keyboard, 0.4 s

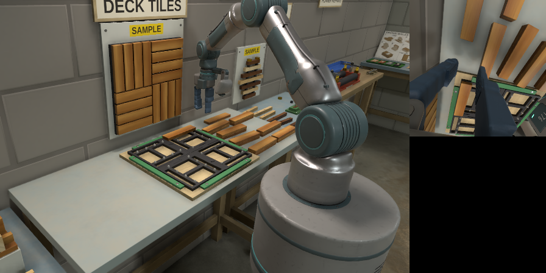R 36 487 1284, 4 100 -5, 74 -6 -67, 40. Base. Camera 582, 2 43 90, 100 -5 0

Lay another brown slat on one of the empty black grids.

> d49 f11 w76 k1 l2
